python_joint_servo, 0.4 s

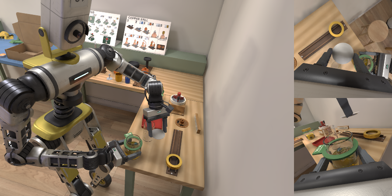R joints -16 7 -24 111 -110 38 -72, 345 48 46, 48 86 -18, 87 -49 -1, 80. L joints 46 35 -46 119 -127 99 25, 431 113 139, 29 -20 -94, -58 -81 0, 66. Torso joints 424. Base. Camera 616 -461 735, -34 75 -57, 88 46 9
right.servo_j([-0.286, 0.129, -0.416, 1.934, -1.928, 0.667, -1.250])
right.gripper.move(0.080)
left.servo_j([0.798, 0.608, -0.811, 2.079, -2.209, 1.727, 0.435])
left.gripper.move(0.066)
torso.move(0.424)
base.move(0.000, 0.000, 0.000)

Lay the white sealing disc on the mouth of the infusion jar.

right.servo_j([-0.286, 0.129, -0.416, 1.936, -1.931, 0.668, -1.245])
right.gripper.move(0.077)
left.servo_j([0.898, 0.543, -1.087, 2.280, -2.256, 1.768, 0.855])
left.gripper.move(0.064)
